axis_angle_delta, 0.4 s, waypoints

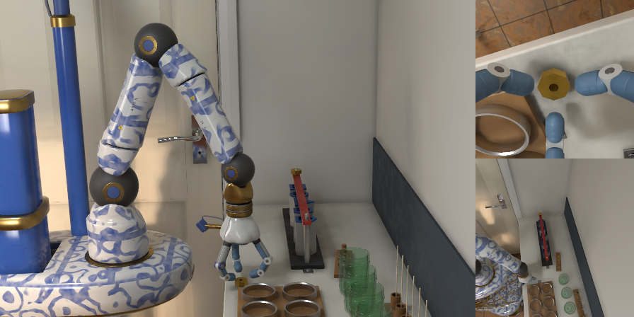R 347 -76 23, 0 -1 -100, 74 67 -1, 39, tips 0 -28 132, 24 14 133, -24 14 132. Base. Camera 361 -1640 720, -1 97 -26, 100 0 -3

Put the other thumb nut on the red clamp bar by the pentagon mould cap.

position: -0.1 0.0 -1.5; rotation: 0.38 -0.72 -0.58 0.1; gripper: 3.9; thumb: 0.0 0.2 0.0; index: -0.1 -0.1 0.0; middle: 0.1 -0.1 0.0
